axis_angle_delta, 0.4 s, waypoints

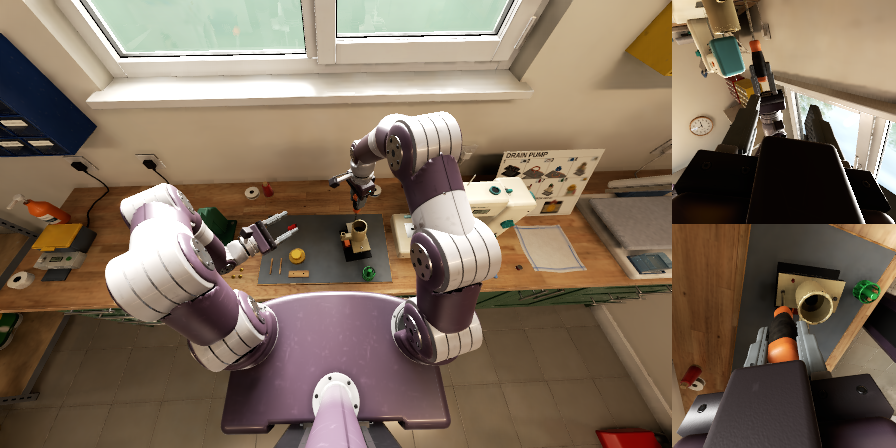R 486 -86 254, 3 0 -100, -89 -46 -2, 30. L 394 145 263, 60 -80 -7, 76 54 35, 54. Base. Camera 11 0 889, 52 -1 -86, -2 -100 0

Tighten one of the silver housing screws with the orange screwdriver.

right position: 0.2 0.1 -0.2; rotation: 0.03 0.01 -1.00 44.4; gripper: 0.0
base: 0.0 0.0 0.0
